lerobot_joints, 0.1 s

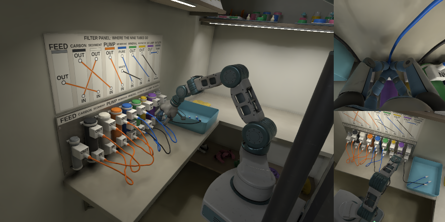R joints 63 -66 30 96 -7 22 -53, 679 -77 935, 50 15 -85, 38 85 37, 3, tips 0 -14 155, 14 0 156, 0 8 152, -8 0 152. Torso joints 579. Base. Camera -102 664 1472, 64 -65 -40, -68 -72 8
{"j1.pos": 63.1, "j2.pos": -66.3, "j3.pos": 30.3, "j4.pos": 96.1, "j5.pos": -7.4, "j6.pos": 22.4, "j7.pos": -53.4, "grip.pos": 2, "thumb_x.pos": 0.0, "thumb_y.pos": -14.4, "thumb_z.pos": 155.2, "index_x.pos": 14.3, "index_y.pos": 0.0, "index_z.pos": 155.6, "middle_x.pos": 0.0, "middle_y.pos": 7.5, "middle_z.pos": 151.9, "ring_x.pos": -8.5, "ring_y.pos": 0.0, "ring_z.pos": 152.4, "t1.pos": 578.6, "forward.pos": 0.0, "left.pos": 0.0, "turn_left.pos": 0.0}

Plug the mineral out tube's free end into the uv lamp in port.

{"j1.pos": 67.9, "j2.pos": -70.8, "j3.pos": 29.8, "j4.pos": 102.5, "j5.pos": -8.8, "j6.pos": 7.1, "j7.pos": -54.2, "grip.pos": 0, "thumb_x.pos": 0.0, "thumb_y.pos": 17.4, "thumb_z.pos": 130.4, "index_x.pos": -30.6, "index_y.pos": 0.0, "index_z.pos": 112.7, "middle_x.pos": 0.0, "middle_y.pos": -29.1, "middle_z.pos": 116.1, "ring_x.pos": 29.2, "ring_y.pos": 0.0, "ring_z.pos": 115.6, "t1.pos": 578.6, "forward.pos": 0.1, "left.pos": 0.0, "turn_left.pos": 0.0}
